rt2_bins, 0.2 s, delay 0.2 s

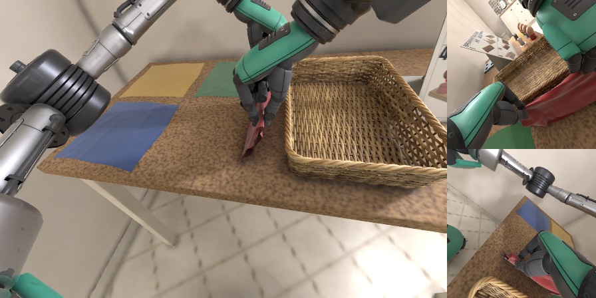R 478 87 901, -1 0 -100, -14 99 0, 0, tips 15 39 125, 16 52 126, 6 45 63, -10 43 56, -22 41 51. L 650 113 904, 0 0 -100, -14 99 0, 0, tips 15 -40 126, 16 -54 126, 7 -45 63, -10 -43 56, -22 -42 51. Base. Head 22 28. Camera 241 34 1098, 59 33 -73, 35 -93 -14

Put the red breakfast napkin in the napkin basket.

0 128 128 128 128 128 128 255 128 128 128 128 128 128 128 128 128 128 128 128 128 128 128 128 128 128 128 128 128 255 128 128 128 128 128 128 128 128 128 128 128 128 128 128 128 128 128 128 128 128
